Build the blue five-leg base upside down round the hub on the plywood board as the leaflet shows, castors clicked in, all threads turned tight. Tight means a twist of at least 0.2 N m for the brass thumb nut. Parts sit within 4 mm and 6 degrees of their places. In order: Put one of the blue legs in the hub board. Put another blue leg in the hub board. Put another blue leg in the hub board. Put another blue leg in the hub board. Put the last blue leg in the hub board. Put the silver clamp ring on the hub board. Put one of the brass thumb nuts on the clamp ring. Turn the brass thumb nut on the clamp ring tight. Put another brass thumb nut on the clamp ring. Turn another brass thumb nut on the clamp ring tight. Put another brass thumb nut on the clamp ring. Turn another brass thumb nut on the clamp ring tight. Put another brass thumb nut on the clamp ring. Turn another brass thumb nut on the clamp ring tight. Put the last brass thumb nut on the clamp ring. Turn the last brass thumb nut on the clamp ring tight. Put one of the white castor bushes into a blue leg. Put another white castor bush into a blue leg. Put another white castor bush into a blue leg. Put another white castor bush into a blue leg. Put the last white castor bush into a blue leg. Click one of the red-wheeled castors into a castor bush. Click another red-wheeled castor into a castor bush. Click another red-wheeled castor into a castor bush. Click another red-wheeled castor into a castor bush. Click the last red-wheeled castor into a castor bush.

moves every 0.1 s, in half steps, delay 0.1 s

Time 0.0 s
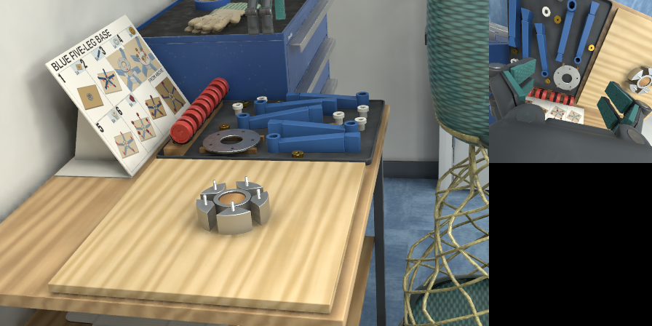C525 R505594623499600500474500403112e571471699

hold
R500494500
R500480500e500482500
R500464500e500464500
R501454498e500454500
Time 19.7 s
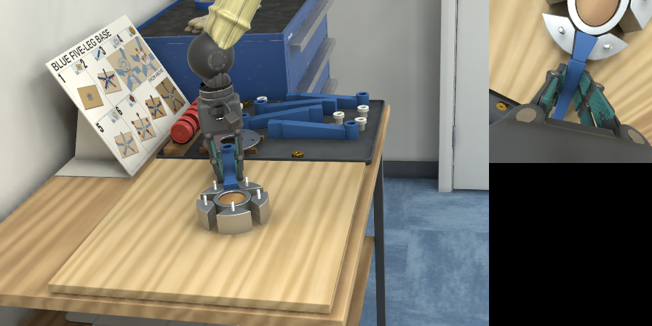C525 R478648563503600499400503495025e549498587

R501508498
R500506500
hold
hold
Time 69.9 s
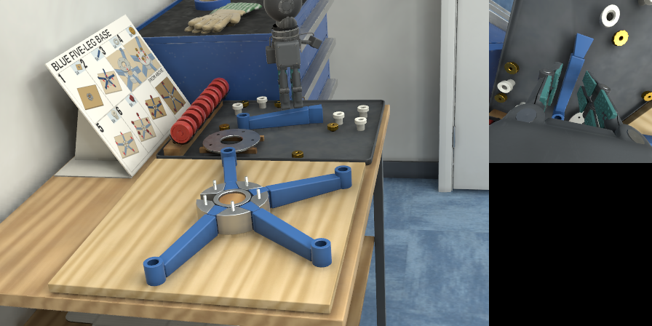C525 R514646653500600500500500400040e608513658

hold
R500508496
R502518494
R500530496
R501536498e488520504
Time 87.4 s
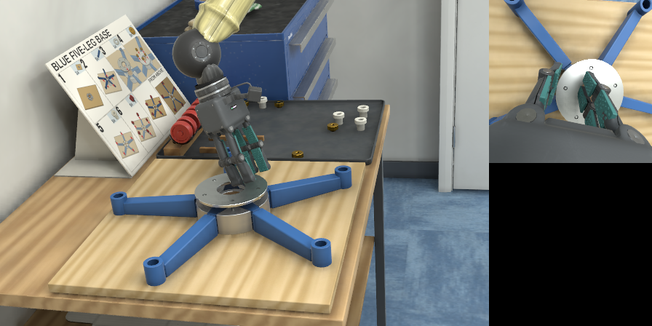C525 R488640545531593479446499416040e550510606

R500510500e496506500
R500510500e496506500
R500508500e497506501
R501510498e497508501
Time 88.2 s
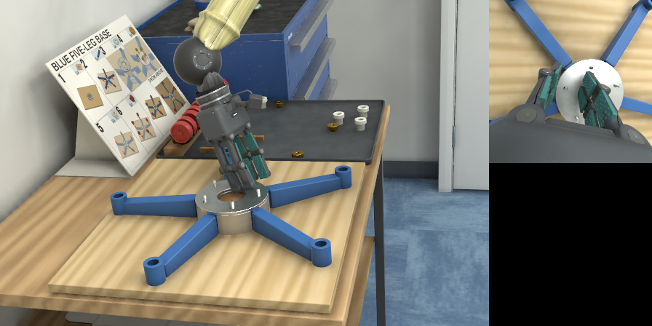C525 R488643545530593479446499416040e549513605

hold
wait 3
R502500501502500501510
hold
hold
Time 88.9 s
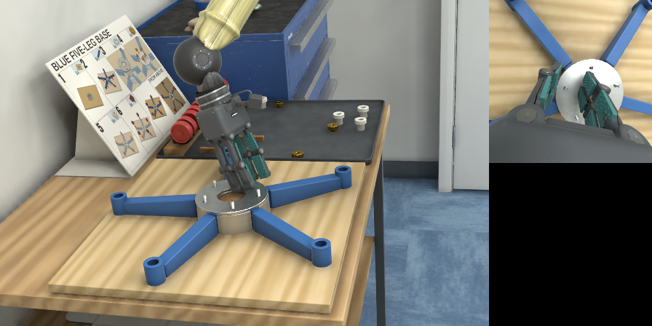C525 R488643545530593479446499416041e549512605

hold
R501492498
R501470498
R503452507
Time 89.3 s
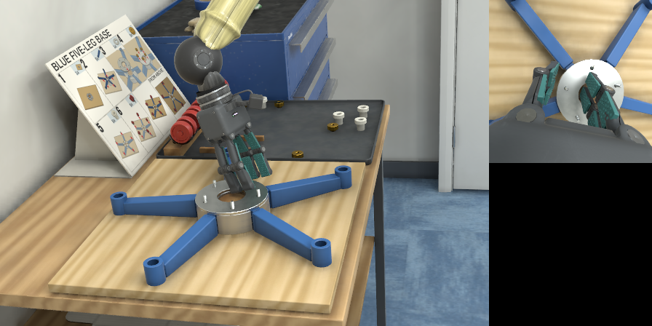C525 R488643545530593479446499416051e549512605

R515446526500498500500
R530452554502490501500e545468540
R544464587504470505500e557470555
R558476607504452509500e565472562
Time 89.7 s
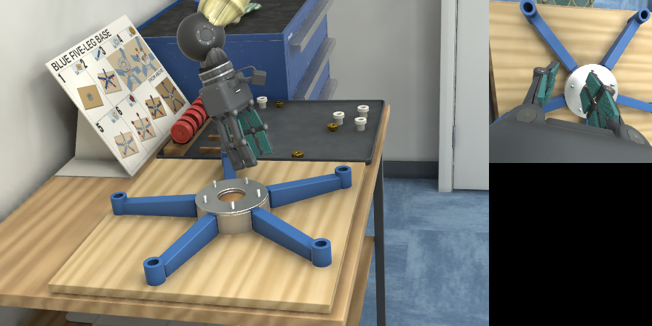C525 R492632551530594481448499414051e556505610

R562488615504438512500e570474565
R563498618505430515500e572480569
R562506619504426517500e580488576
R562510619501426517500e590498583
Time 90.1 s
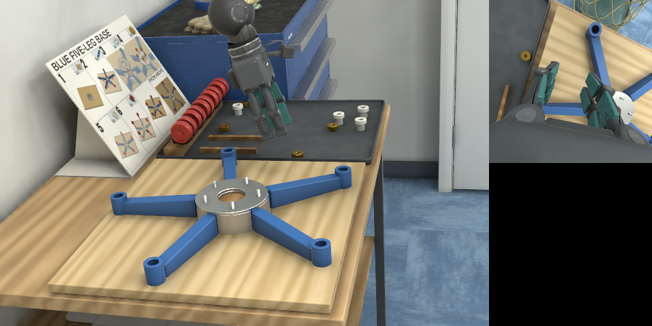C525 R504629575525597496489498401051e572499624

R563516618498428515500e600510589
R562518615498428515500e610524595
R560522611495428516500e620538599
R559526608493430515500e626550596
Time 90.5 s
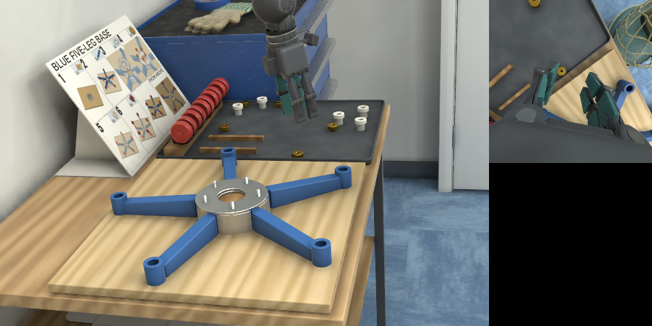C525 R518632601512599505541499409051e594502644

R559530608491432511500e614534570
R555534603492438509500e593510540
R548536589496458507500e573512530
R541538571498476503500
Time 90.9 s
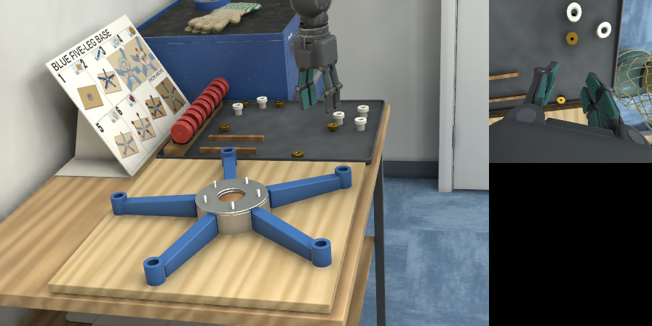C525 R530639624501600501580500440051e619509659

R527538548
R513532525500498500500
R503518507
hold
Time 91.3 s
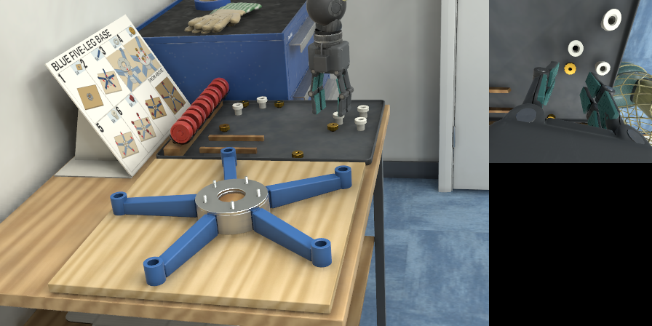C525 R536647635499600499586500449051e627514664

hold
R501498498
hold
hold
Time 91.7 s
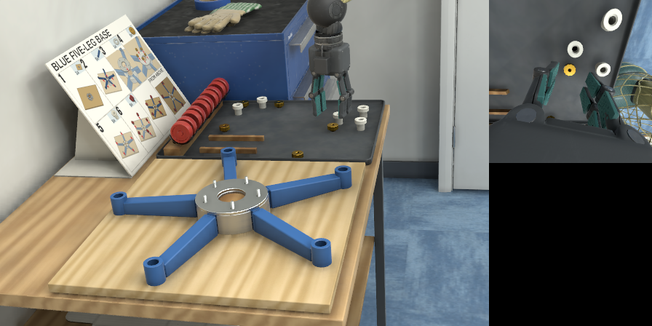C525 R537647635499600500586500449051e626515664

hold
hold
hold
R500500500
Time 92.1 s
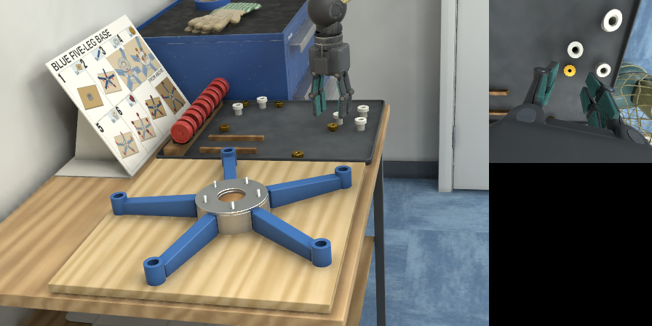C525 R537647635499600500586500449051e626515664

R498500499
hold
hold
hold
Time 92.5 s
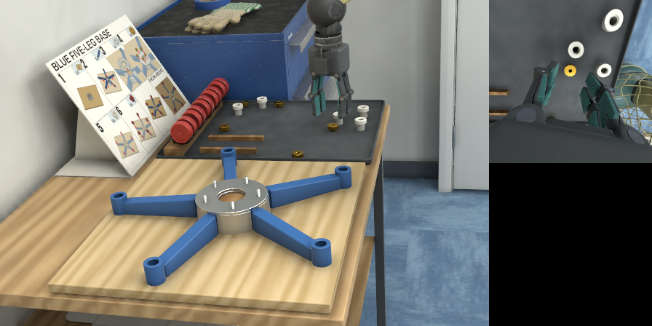C525 R536647635499600500586500449051e626515664

R501500503501500498487
R500504507
R500510507
R502520504500498500500
